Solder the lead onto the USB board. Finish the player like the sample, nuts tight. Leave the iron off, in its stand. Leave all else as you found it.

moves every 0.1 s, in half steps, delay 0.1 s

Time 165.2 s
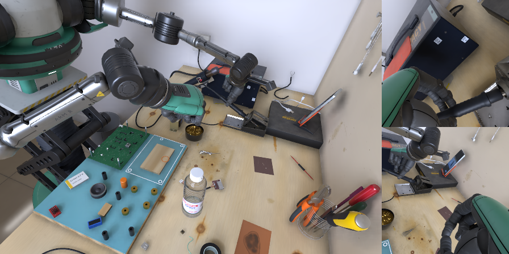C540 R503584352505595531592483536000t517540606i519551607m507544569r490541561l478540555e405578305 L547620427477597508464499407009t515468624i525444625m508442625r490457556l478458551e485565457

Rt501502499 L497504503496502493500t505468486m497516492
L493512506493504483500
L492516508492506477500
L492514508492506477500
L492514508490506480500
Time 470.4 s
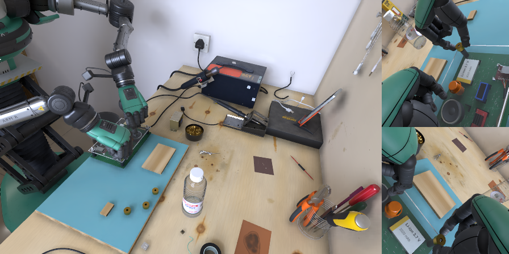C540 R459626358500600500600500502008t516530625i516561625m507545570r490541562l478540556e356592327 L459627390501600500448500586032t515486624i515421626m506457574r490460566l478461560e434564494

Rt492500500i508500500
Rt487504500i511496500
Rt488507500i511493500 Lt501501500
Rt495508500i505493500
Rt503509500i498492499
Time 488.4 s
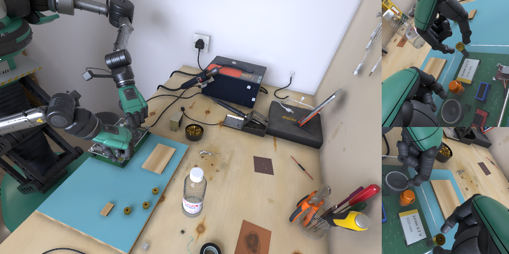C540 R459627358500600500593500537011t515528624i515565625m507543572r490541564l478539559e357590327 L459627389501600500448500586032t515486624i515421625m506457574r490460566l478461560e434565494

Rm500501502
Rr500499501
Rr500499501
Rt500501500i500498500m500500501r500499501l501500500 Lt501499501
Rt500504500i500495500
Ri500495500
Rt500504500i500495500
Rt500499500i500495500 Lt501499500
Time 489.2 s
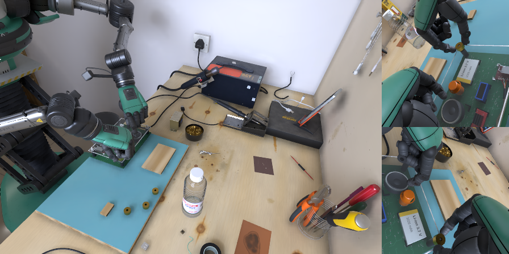C540 R459627358500600500593500537006t515531624i515560626m507543574r490540566l479539560e357590327 L459627389500600501448500586032t515486625i515421625m506457574r490460566l478461560e435564494

Rt501500500i500497500
R502502499t501505499i501495498m500500499
R500504500t501511497i502490496m500500497r500500497l500500498
R500506500t501514496i502487495l501500497
Ri502488496m500500497r500500497
R502506499m500500497r500500497l501501497 Li501500500
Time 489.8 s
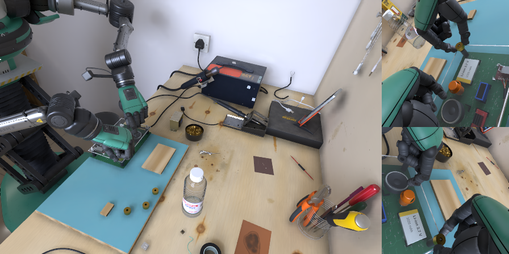C540 R459627358500600500593500537004t515532624i516558625m507543572r490540564l479539558e357591327 L459627389500600500448500586032t515486624i515421625m506457574r490460566l478461560e434564494

Rm500500497r500500497
Rm500500497r500500497l500500498
Rm500500497r500501497l500500498
hold
Rm500500497r500501498l500501498
hold
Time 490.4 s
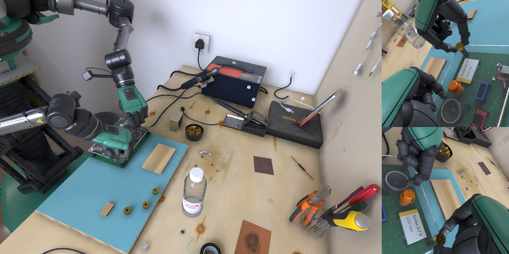C540 R459627358500600500593500537004t515532624i516558625m507544566r490541558l479540553e357591327 L459627390500600500448500586032t515486624i515421625m506457574r490460566l478461560e434564494

hold
Rm500501498r500501499l500501499
hold
Li499500500
R500506500r499501499
hold
Li500500501
hold
R502504499
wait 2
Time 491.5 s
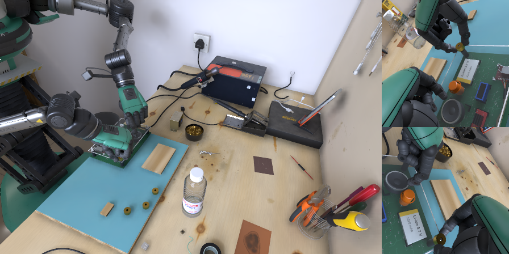C540 R459627358500600500593500537005t514532624i516558625m507545563r490542556l478542551e357591327 L459627389501600500448501586032t515486624i515421626m506457574r490460566l478461560e434565494

R500506500501504502500 Li500499500
R500506500499512502500
R500504500498520501500 Li501499499
R500506500500522500500
R500506500500522500500
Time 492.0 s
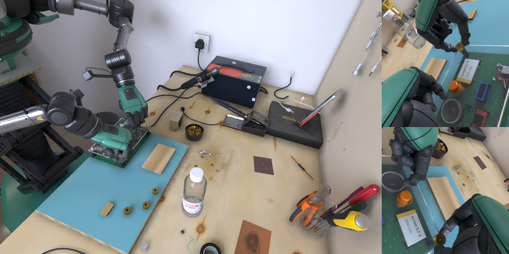C540 R459627358500600500597500526005t513532624i516558625m507545563r490542556l478542551e356591327 L459627390500600500448500586032t515486624i515421625m506457574r490460566l478461560e434565494

R500506500501524502500
R501506502501524502500 Li499500500
R501504502500524500500
R501504502500522500500t506512497l500500499
R501506502500524500500 Lt502499501
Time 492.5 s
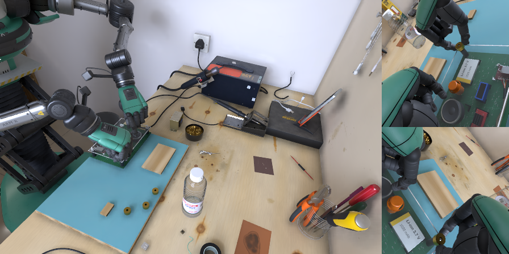C540 R459628357500600500600500506003t511533624i516557625m507545563r490542556l478542551e356593328 L459627389500600501448500586032t515486624i515420625m506457574r490460566l478461560e435564494

R501506502500524500500
R501504504500524500500
R501504502500524500500t508513497i502489496r500501500 Lt502498500
R502504501500524500500 L499518504
R501504502502522499500
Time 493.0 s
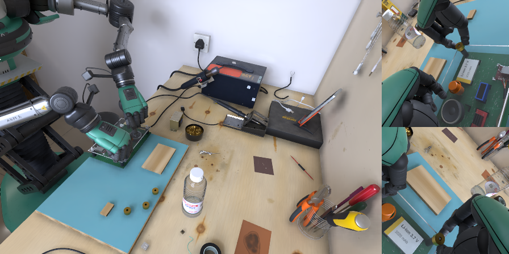C540 R459628357500600499599500486001t510534624i517556625m507545563r490543556l478542551e356595331 L459627389500600501448500586032t515486625i515420625m506457574r490460566l478461560e435564494

R501504504502522499500
R501504502500524500500t511512496i501489496 L501516502
R501506502500524500500 Lt502499500
R501504504500524500500
R502504506502524499500
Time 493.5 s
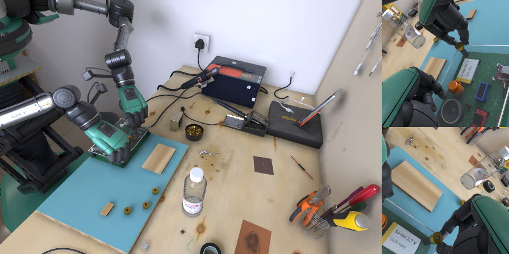C540 R459628356500600500595500468000t512536623i517553624m507545563r490543556l478542551e357596332 L459627389500600501448500586032t515486624i515421625m506457574r490460566l478461560e435564494

R502504506502524501500
R502504506501524502500i501493498 Li501500501
R503504503500524500500
R503504503500524500500t505509498i501492497
R504506505502520499500
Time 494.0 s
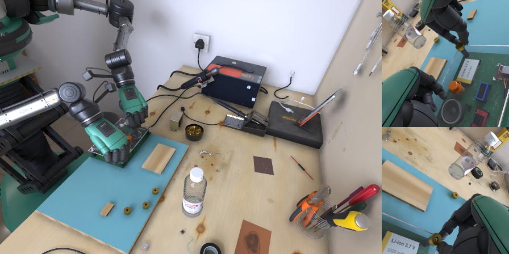C540 R459628355500600500586499449000t511538622i517552624m507545563r490543556l478542551e359597336 L459627390501600500448500586032t516486624i515421626m506457574r490460566l478461560e434564494

hold
R502506506501504502500
hold
Lt501497501i500499500
R503504503502512499500
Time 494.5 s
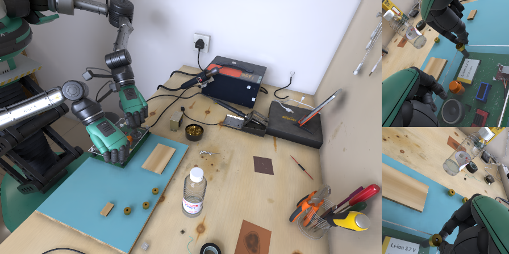C540 R459628355500600500582500443000t510539622i517552624m507545563r490543556l478542551e360597338 L459627390501600500448500586032t516486624i515421626m506457574r490460566l478461560e434565494

R501506502502540499500 Lt501497500
R498504499500568500500
R496504499501582502500
R498502501500584500500t505506499i501494498
R496502501500584500500t505505499 Li500500499
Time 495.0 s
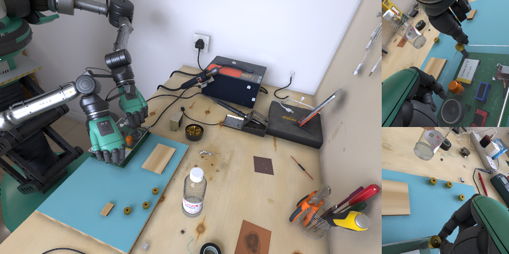C540 R457628354500600501542500409000t510542622i517550623m507545563r490543556l478542551e368598348 L459627390501600500448500586032t515486624i515420626m506457574r490460566l478461560e434565494

R496504501500580500500i501493498 Li500501499
R504502499500490500500t505505498i501492497
Lt501498500
R502502499t506505499
hold
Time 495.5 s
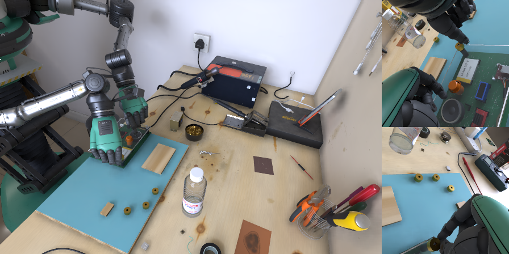C540 R457628354501600500533500405000t511542622i517550624m507545563r490543556l478542551e369598351 L459628390500600501448500586032t515486624i515421625m506457574r490460566l478461560e435564494

Li500499501
Rt504493503i498509502m499499511r500497510l501498509
Rt505487503i498515502
R502502499t504486502 L499516502
R502502501t505484502
